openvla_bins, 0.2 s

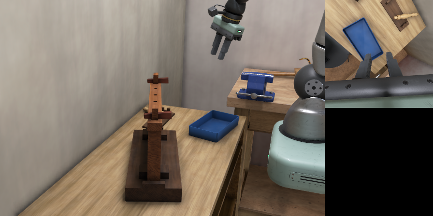R 196 -192 1341, -27 85 44, -54 -52 66, 30. Base. Camera 568, 2 -94 -34

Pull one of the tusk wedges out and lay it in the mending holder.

100 139 106 114 145 144 70 128 128 128
